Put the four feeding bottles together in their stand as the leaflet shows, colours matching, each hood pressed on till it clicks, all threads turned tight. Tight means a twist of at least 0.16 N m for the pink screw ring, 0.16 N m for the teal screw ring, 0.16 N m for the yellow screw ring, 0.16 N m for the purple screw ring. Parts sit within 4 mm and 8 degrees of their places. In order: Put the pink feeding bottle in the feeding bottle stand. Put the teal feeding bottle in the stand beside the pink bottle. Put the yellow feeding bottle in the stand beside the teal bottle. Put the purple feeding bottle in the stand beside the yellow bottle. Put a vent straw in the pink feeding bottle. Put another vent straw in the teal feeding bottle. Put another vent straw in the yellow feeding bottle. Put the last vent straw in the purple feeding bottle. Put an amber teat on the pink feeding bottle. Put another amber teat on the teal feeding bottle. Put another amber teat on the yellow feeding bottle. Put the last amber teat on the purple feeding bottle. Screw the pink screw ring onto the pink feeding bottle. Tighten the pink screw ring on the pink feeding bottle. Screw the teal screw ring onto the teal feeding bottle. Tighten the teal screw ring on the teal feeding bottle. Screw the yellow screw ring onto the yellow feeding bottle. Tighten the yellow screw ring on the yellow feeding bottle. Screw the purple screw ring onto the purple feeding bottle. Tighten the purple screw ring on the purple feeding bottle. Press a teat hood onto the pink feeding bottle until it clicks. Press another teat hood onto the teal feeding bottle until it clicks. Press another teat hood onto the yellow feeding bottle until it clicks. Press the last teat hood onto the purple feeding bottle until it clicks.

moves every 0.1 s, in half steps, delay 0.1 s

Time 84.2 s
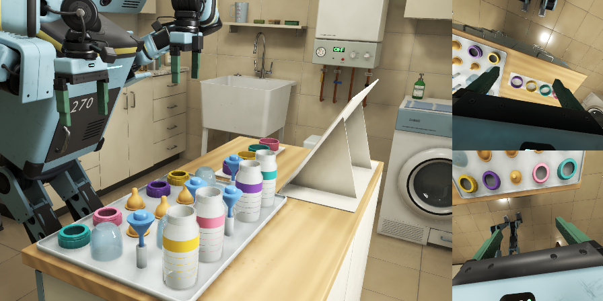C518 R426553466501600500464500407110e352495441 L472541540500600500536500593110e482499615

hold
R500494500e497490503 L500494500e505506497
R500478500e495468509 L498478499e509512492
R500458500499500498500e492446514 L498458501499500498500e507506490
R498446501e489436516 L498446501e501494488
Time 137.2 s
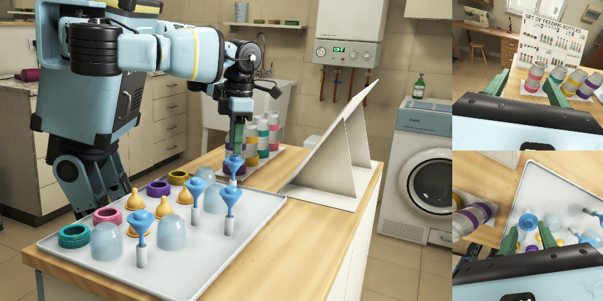C518 R509571481500600501515501401042e439515448 L520562603584518449448500415074e483520701

hold
R500512500
R498526499
R497528497
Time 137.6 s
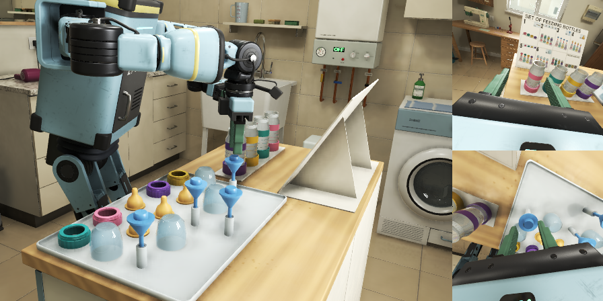C518 R509572481500600500515500401042e439515448 L520562603584518449448500415074e483520701

R497522497
R498512499
R500506500
hold
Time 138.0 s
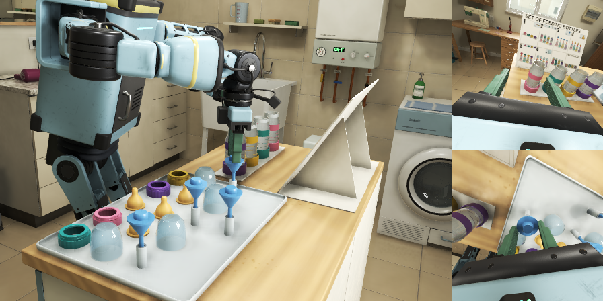C518 R508576481500600501515501401042e439516448 L520562603584518449448500415074e483520701

hold
R500500500500500500460
R500500500500500500460
R500500500500500500462
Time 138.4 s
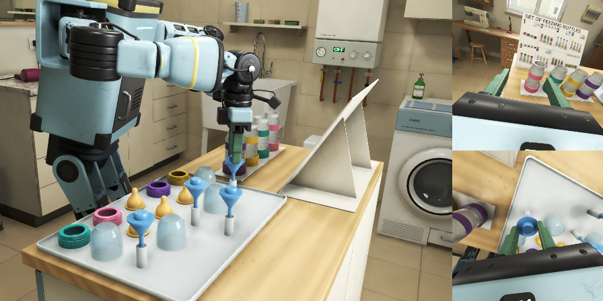C518 R508576481500600501515501401024e439517448 L520562603584518449448500415074e483520701

hold
hold
hold
R500482500
R500460500
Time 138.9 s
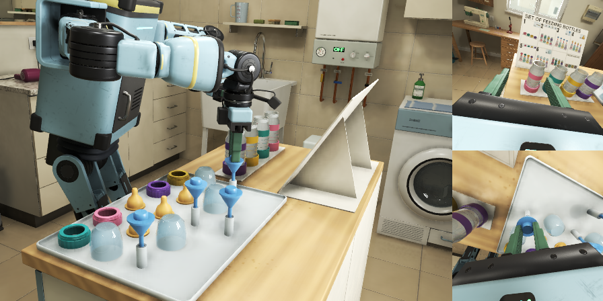C518 R508575481500600501515501401022e439516448 L520562603584518449448500415074e483520701

R502432501
R503410503e504468501
R505400512e511462505
R511402528
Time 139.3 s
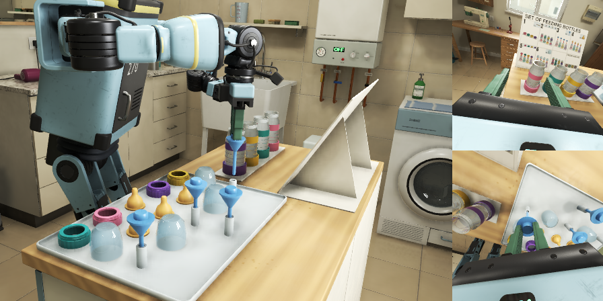C518 R509557482500600501515501401022e440510448 L520562603584518449448500415074e483520701

R517414549
R524428567
R530446584
R531462593
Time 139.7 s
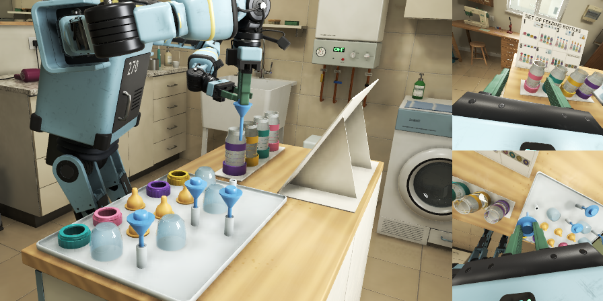C518 R513541495500600500515500401022e451504454 L520562603584518449448500415074e483520701

R531478599e562478552
R531486601e561480555
R533492601e561484562
R533500599
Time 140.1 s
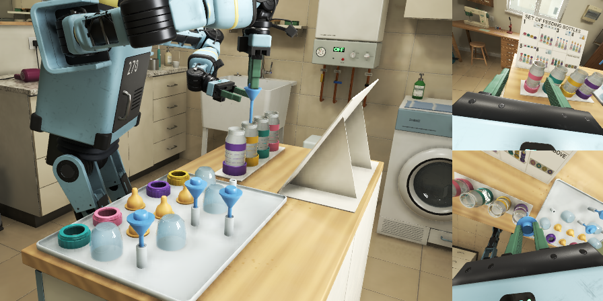C518 R520538517499600500515500401022e465500467 L520562603584518449448500415074e483520701

R533498599
R531500599
R531498599501500498500
R531498601e542488583
